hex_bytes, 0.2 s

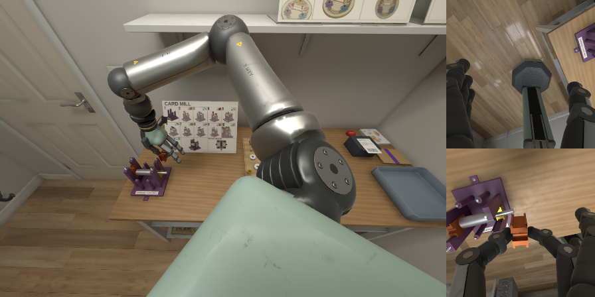R -252 483 402, 3 100 -1, 98 -3 -18, 15, tips 0 -18 145, 23 78 145, 0 14 146, -23 78 145. L -548 329 85, 0 100 0, 59 0 81, 126, tips 0 76 145, 23 -74 147, 0 -74 147, -23 -74 147. Base. Head -54 48. Camera 701, 0 75 67, 100 0 0

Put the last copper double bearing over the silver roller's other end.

77461E7F17ED80E698FF78008008008008008008008008008008008008027F8802800800800000800800800800800800800800800800800800800800800800800
